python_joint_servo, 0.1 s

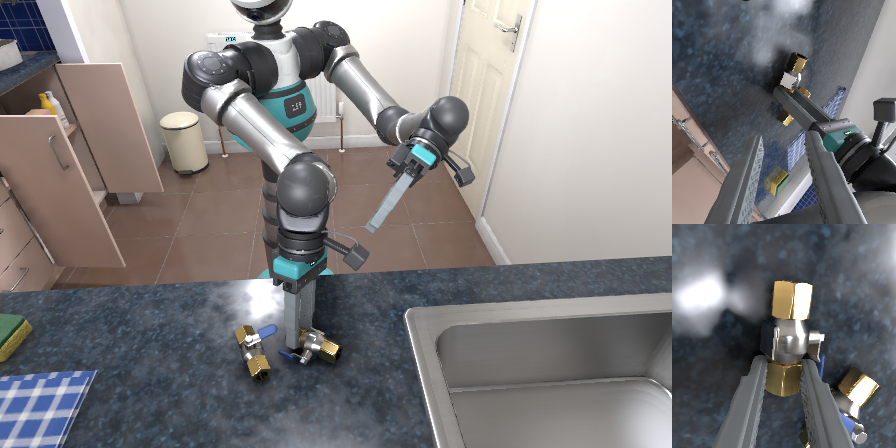R joints 59 -8 43 84 -52 -107 115, 471 -384 23, 10 -23 -97, 21 -95 25, 26. L joints 58 -6 -32 70 -108 80 79, 471 -203 126, -2 -86 -52, 53 -44 72, 34. Torso joints 221. Camera 774 -629 523, -53 59 -61, 75 66 -2
right.servo_j([1.025, -0.133, 0.750, 1.469, -0.907, -1.872, 2.007])
right.gripper.move(0.026)
left.servo_j([1.021, -0.108, -0.557, 1.218, -1.887, 1.398, 1.387])
left.gripper.move(0.034)
torso.move(0.221)

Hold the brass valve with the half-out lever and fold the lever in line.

right.gripper.move(0.000)
